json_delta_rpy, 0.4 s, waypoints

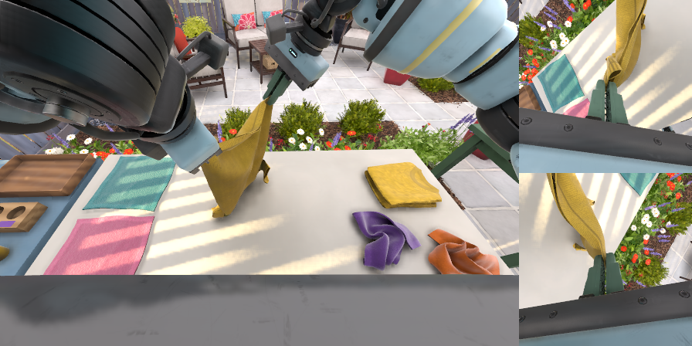R 547 -26 1155, 15 44 -88, 61 66 44, 4. L 384 107 1153, 51 8 -85, -62 -65 -43, 4. Base. Head 0 52. Camera 161 0 1363, 62 0 -78, 0 -100 0

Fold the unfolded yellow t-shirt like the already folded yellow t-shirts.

{"right": {"position": {"x": 11.8, "y": -32.4, "z": 46.3}, "rotation": {"roll": 6.7, "pitch": -6.0, "yaw": -11.7}}, "left": {"position": {"x": 50.4, "y": 1.8, "z": 46.0}, "rotation": {"roll": 6.4, "pitch": -6.5, "yaw": -11.5}}, "base": {"forward": 0.1, "left": -0.1, "turn_left": 0.0}, "head": {"pan": 0.2, "tilt": -0.1}}
